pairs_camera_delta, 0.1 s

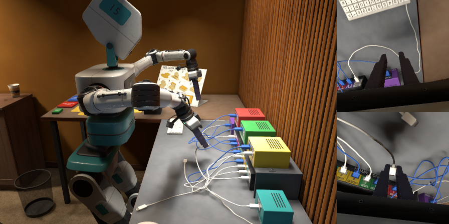R 165 147 1213, 50 75 44, -33 -31 89, 16. L 180 -88 1578, 22 93 29, 19 -33 92, 30. Base. Camera 634, -2 -94 -33

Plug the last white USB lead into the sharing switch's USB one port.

R: position x=+32 y=-5 z=+13 rotation rx=+0.4 ry=+14.3 rz=+4.5 grip=-16 | L: position x=+0 y=+0 z=+0 rotation rx=-0.1 ry=+0.0 rz=+0.0
